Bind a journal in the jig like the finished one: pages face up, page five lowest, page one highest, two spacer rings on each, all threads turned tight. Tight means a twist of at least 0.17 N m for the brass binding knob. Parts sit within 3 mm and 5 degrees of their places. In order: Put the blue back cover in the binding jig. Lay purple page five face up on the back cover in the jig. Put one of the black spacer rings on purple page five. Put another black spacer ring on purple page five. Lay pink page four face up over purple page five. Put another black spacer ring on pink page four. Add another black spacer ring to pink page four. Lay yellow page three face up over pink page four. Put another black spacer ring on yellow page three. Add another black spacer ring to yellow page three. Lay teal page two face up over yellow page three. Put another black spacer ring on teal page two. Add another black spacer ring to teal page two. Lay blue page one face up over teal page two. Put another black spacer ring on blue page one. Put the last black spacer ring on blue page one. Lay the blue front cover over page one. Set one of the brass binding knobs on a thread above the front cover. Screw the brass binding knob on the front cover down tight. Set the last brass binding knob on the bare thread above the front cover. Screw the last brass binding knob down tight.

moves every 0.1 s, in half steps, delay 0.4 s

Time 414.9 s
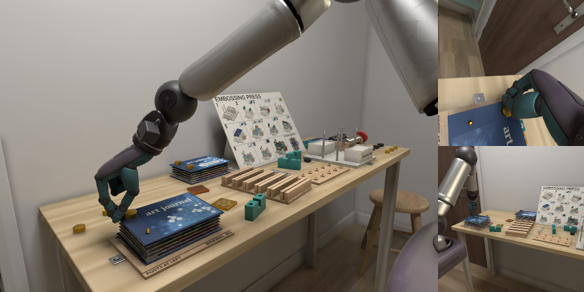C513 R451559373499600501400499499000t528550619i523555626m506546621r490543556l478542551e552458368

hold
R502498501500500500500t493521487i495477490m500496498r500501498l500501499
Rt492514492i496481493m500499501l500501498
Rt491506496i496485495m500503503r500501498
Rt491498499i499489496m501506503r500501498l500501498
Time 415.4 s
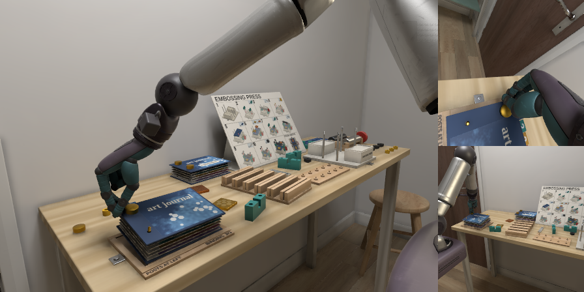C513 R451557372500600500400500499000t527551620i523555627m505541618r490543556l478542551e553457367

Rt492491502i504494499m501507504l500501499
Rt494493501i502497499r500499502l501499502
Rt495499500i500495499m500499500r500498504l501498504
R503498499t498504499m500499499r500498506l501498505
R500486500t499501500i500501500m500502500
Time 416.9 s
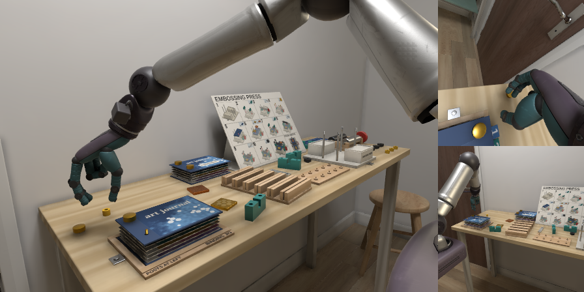C513 R436554380500600500400500496036t515521624i524572626m506572626r490541565l478539559e545464371

R490520505
hold
R502502501
hold
hold
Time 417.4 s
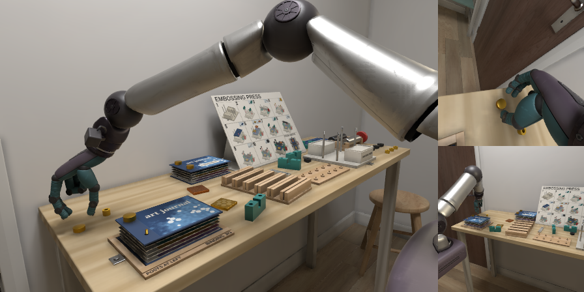C513 R422564387500600500400500496035t515522624i524572625m506572626r490540566l478539560e531480375

Re501508509
Re508518521
Re514530536
Re517536541
Re517544545
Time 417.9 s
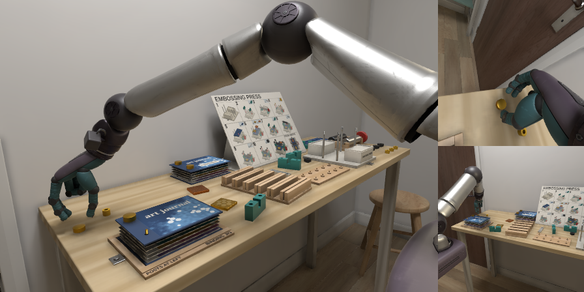C513 R422565387500600500400500496035t515522624i524572625m506572626r490540566l478539560e530481375

Re517550545
Re516554543
Re514558542
Re513562540
Re512566537
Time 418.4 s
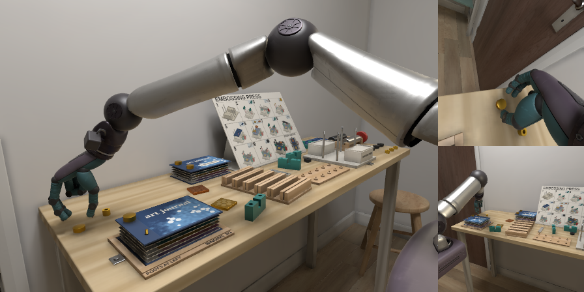C513 R422565387500600500400500496035t515522624i524572625m506572626r490540566l478539560e533486382

Re508560530
hold
hold
hold
hold
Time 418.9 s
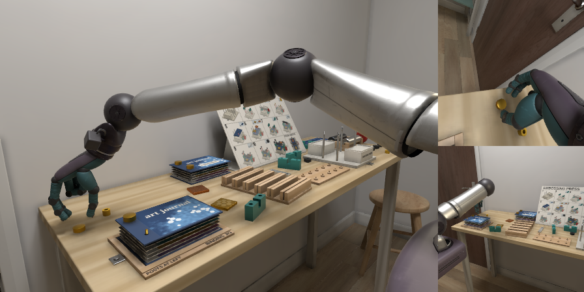C513 R422565387500600500400500496035t515522624i524572625m506572626r490540566l478539560e537498390

R503502499500506500500
R504506499500512500500
R504510499500516500500
R504512499500518500500
R504516501500520500500
R503518499499518502500
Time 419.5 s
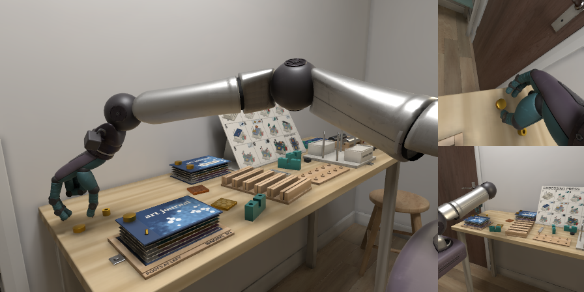C513 R422565387500600500400500497035t515522624i524572625m506572626r490540566l478539560e537502393

R504522501499514502500
R504526501
R504520501500504500500
R503510499
hold
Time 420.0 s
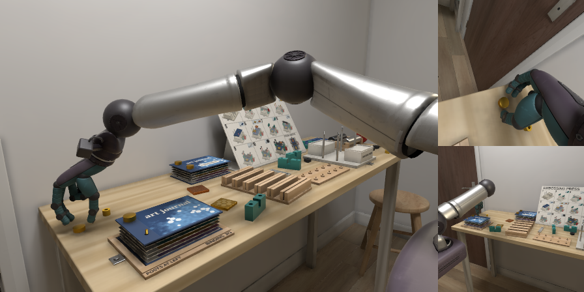C513 R422568387500600500400500510035t515522624i524572625m506572626r490540566l478539560e537498391

hold
hold
Rt500511500i500489500m500488500
hold
Rt500502500i500499500m500498499
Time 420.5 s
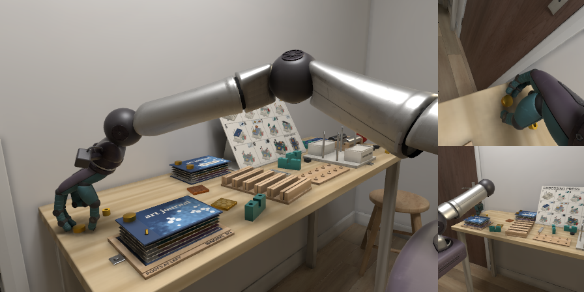C513 R422572387500600500401500513035t515522624i524572625m506572626r490540566l478539560e536498390

Rt501505499i499498499m500499498r500500498l501500498
Rt501510497i499496498m500497498r500500497l501500497
Ri499494499m500495499r500500497
Rr500500497l501500497
Rr500500497
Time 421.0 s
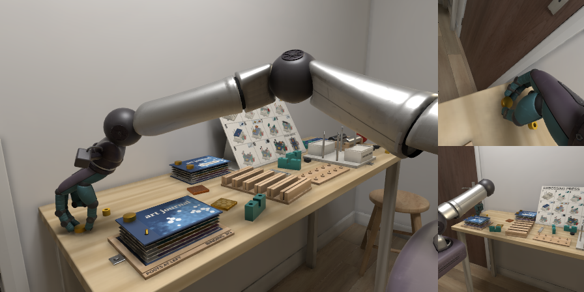C513 R422572387500600500401500513022t515528624i524565626m506565625r490540566l478539560e536498390

R502488501r500500497l500500498
R502470501r500500497l500500498
R504440499e509482499
R508410496r500501497l500501498e514470496
R528398485500494500500
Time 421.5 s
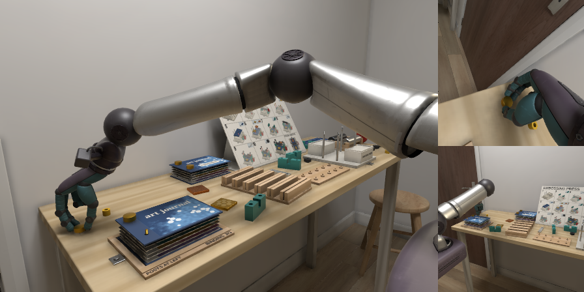C513 R422572387500600500401500513018t515531624i524564626m506563625r490540561l479539555e536498390

R556404469500488500500
R586428451500480500500r499501499l500501498
R609458439500476500500e593454518
R619482432500474500500e600464521
R624494430498472499500r500502499e600474521
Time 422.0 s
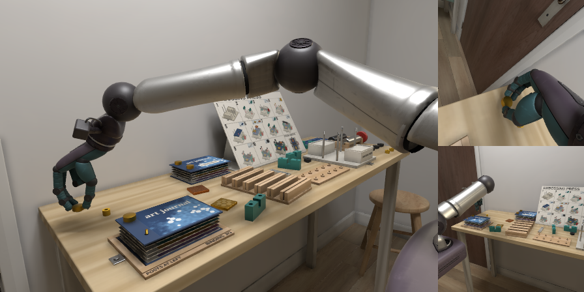C513 R424558386500600500401500512018t515531624i524564626m506563625r490540557l479540553e539493390

R622498429498472499500e598478516
R622500429499472497500e595484512
R609504437501474498500e583490509
R589508448500480500500e567498508
R559508464498486499500e544502507
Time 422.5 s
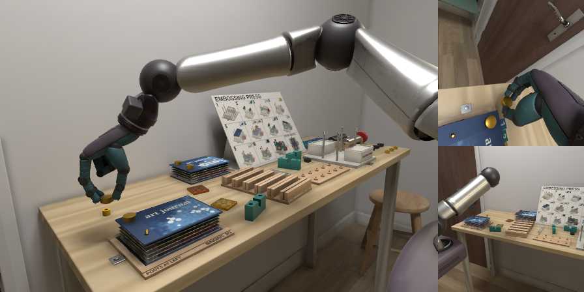C513 R447550373499600500400499494018t515531624i524564626m506563625r490542556l478541551e558483393

R531506480e522504505
Re508504502
hold
hold
hold
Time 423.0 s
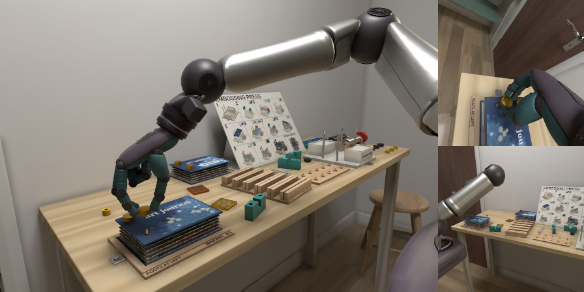C513 R466551362500600500402500480018t515531624i524564626m506563625r490543556l478541551e575480395

R498514499t500507498m500496498
R496530499
R496536499
R498532499
R501522498
R503516499502502501500
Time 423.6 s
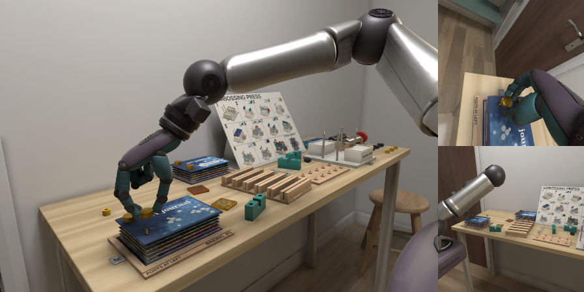C513 R466552362500600500402500479018t515530624i524564626m506563625r490543556l478541551e575481395

R503510499502514501500e493480487
R503504499500528500500e489450467
R503502499500550500500
R504502499500568500500e461382396
R503502499500582500500e443370359
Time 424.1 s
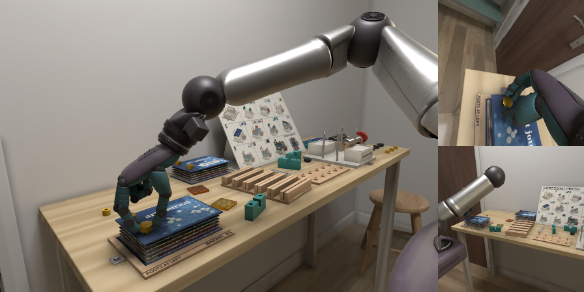C513 R465559362500600500402500479018t515530624i524564626m506563624r490543556l478541551e573482395

R503500499500592500500
R502498501502600501500
R502496501502610501500
R502496501501618503500e421490438
R500496500501624503500
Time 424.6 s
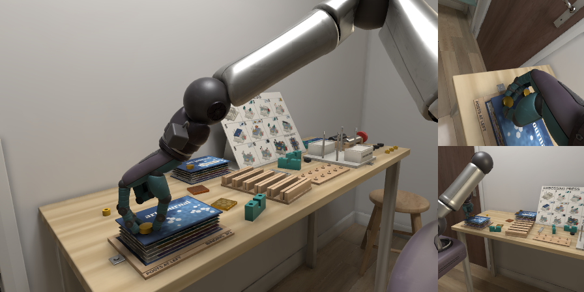C513 R466560362501600500401501515018t514530623i524564625m506563624r490543556l478541551e567463380

R500498500502626501500
R501498498503626499500e403536476
R503498499503626499500t502508498
R503498499501624498500e409552489
R503498499500624500500
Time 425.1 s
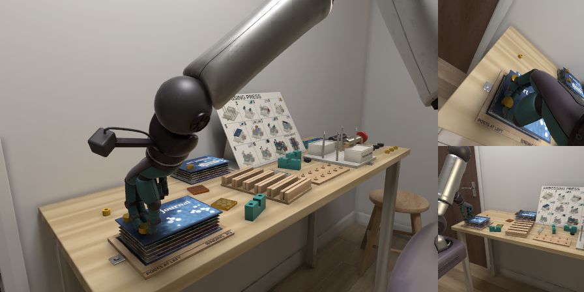C513 R465560362500600499441501581018t514530623i524564626m506563624r490543556l478541551e552454360

R503498499500626500500
R501498498501608498500t503509498m500498499e435554499
R501498498499570497500
hold
hold
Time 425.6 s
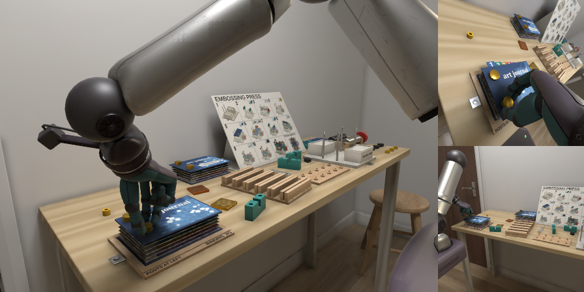C513 R465559361499600500527500596018t514529624i524563625m506562624r490543556l478541551e533462356

hold
hold
R504498499500496500500t502504499i500497499m500498499
R504496499500488500500t500501500i500499500m500499500
R504496499500470500500t500498500i500502500m500502500
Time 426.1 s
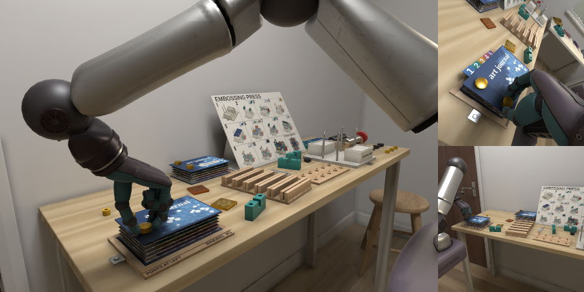C513 R465559361500600500569500572019t514530624i524564626m506563624r490543556l478541551e525469356

R504496499500448500500t500496500i500504500m500504500
R504496499499418502500t500496500i500504500m500505500e547462502
R504496499499392502500t500498500i500504500r500499501l500499501
R504496499500374500500t500499501r500499502l501498503e582448511
R504496499502368501500t500499501m500501501r500498506l501499505
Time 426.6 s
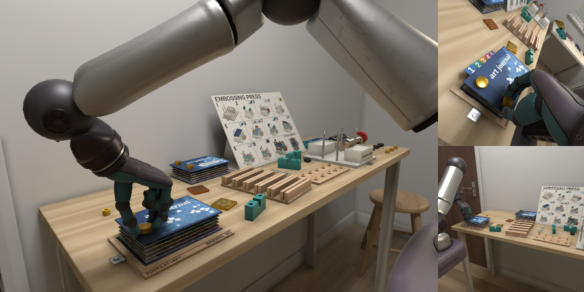C513 R465559361501600500564500576021t515528624i524565626m506564624r490543556l478541551e526468356

R504498499502366501500m500501501r500499504l500499504e597454519
R504498499500366500500
R504498499500366500500t501499500m500501500r500498503l500500502
R504498499499370502500e593490543
R506498502499380502500r500499503l501500502
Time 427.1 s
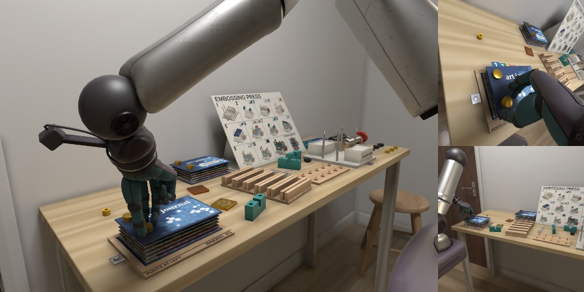C513 R465559361500600500486500599030t514524625i524570626m506569625r490541560l479540555e544456358

R504498501497394501500e575538590
R501498503497402501500r500501501l500500502
R499498504497408503500r500501501e564604639
R500496506499408504500r500501501l500500501
R501494504499406504500e550668643
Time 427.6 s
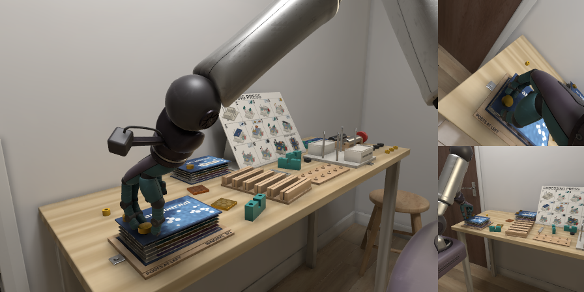C513 R466559361501600500416501554031t515524625i524570626m506570625r490539564l478539557e559454364

R501496504499400502500
R499498502499394502500
R499500502499384502500e466678569
R500500500499376502500
R500502500497402501500
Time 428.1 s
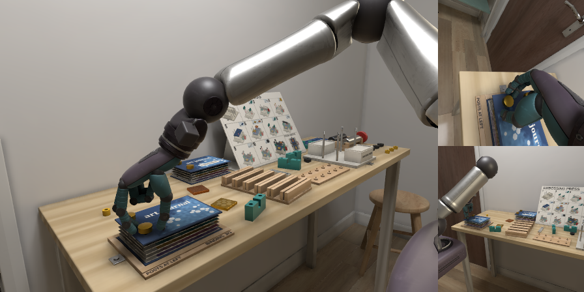C513 R466559362501600500401501488031t515523625i524570626m506570625r490540566l478539559e571475391

R501500498497442501500
R503500499
hold
hold
hold
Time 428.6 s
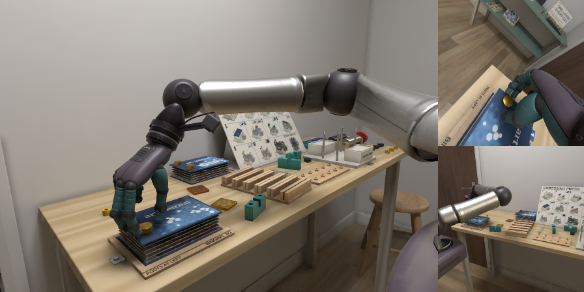C513 R465559362500600500439500421031t515523625i524570626m506570625r490540566l478539559e565508405

R501500498502502501500t500506500i500494500m500495500
R503500499502504501500
R503500499502506501500t500506500i500494500m500495500
R502498501500510500500t500505500i500498500m500495500
R502498501500520500500t500503499i499497499m500498499e516490501
R502500501500536500500t500507497i499495498m500497498r500500498l501500498
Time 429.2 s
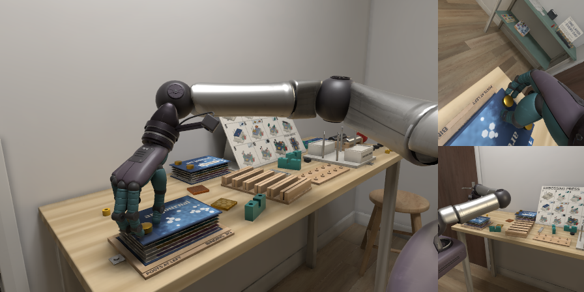C513 R465559362500600500447500415026t515526625i524567626m506567625r490540566l478539559e563510405

R504500499500566500500t501510496i499493497m500495497r500500497e544444493
R504498499500596500500i499493498r500500497l501500497
R505498497500608500500r500500497e542354452
R505498497499604502500t501508498r500500497l500500498
R503500497499598502500r500500497l500500498
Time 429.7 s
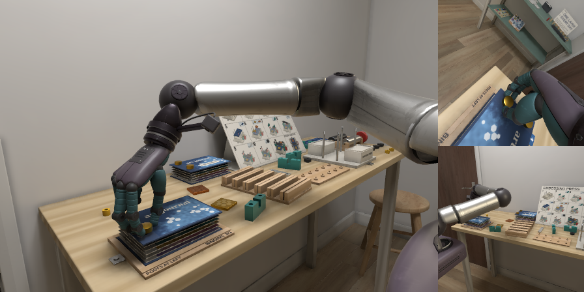C513 R465560362500600500438500421019t515531624i524565626m506565625r490540565l479539559e566508405

R503500497499594502500t502508498r500500497l500501498e464322365
R503498497500592500500
R503498499500594500500t502507498i499495499r500501498l500501498e434362329
R503496499500598500500t502509498r500501498l500501498
R503494499501604503500l500501498
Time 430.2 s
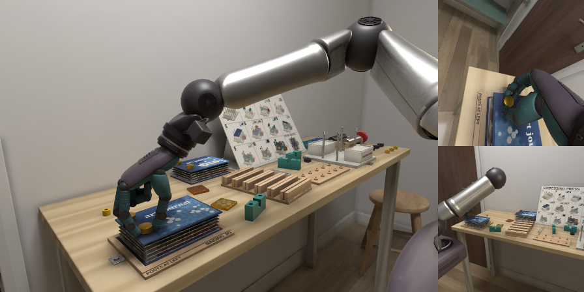C513 R465560362501600500402501480018t515531624i524564625m507565625r490540561l479539555e572480394

R500494500501614503500i499494498r499501499e429476417
R500496500502624501500r499501499l500501499
R500496500502632501500
R501496498502636501500e400534478
R501496498503638499500m499497499r500502499
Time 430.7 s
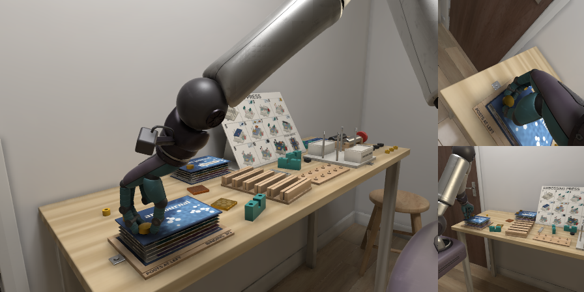C513 R466560361501600499412501547018t515532624i524564626m507565624r491541557l478541552e559453363

R501498498501638498500
R503498499501638498500e404562491
R503498499501638498500
R503498499501614498500
R503498499501570498500
